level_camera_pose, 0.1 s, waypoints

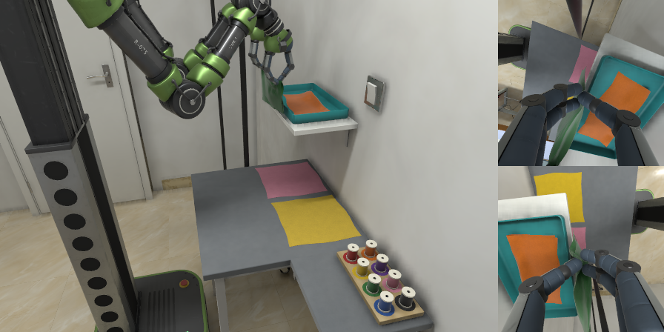R 84 295 1074, 0 100 -1, -98 0 -20, 0, tips 0 -7 142, 12 8 145, -12 8 145. L 41 292 1273, 0 100 0, 90 0 44, 0, tips 0 5 143, 12 -7 145, -12 -8 145. Base. Camera 777, -2 50 87, 100 3 0
R521574518500600499402500480000t500500500i500500500m500500500 L510573568500600500590500544000t500500500i500500500m500500500 B500500500

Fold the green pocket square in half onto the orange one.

R526576519t500503499i500496498m500496499 L515575569500600500589500545000t500496498i500505498m500504498 B500499500
